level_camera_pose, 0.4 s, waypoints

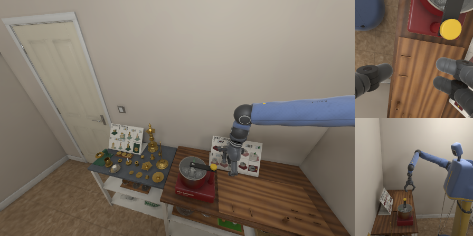R 297 599 458, 0 100 -1, 14 1 99, 60, tips 0 -42 168, 15 41 169, -15 41 169. Base. Camera 1772, 0 50 87, 100 0 0
R574650364500600499514501599060t500500500i500500500m500500500 B500500500

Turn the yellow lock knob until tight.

done
